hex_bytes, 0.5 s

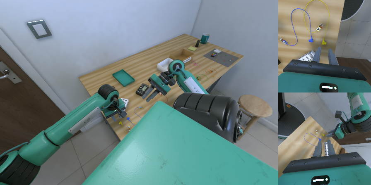R 37 459 366, -67 63 -40, -72 -68 13, 19. L -127 587 323, 4 100 -1, -84 3 -55, 26. Camera 641, 0 75 66, 100 0 0

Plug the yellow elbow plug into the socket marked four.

8177AB86A86581677ED2E81B7A98727C67D187FC44
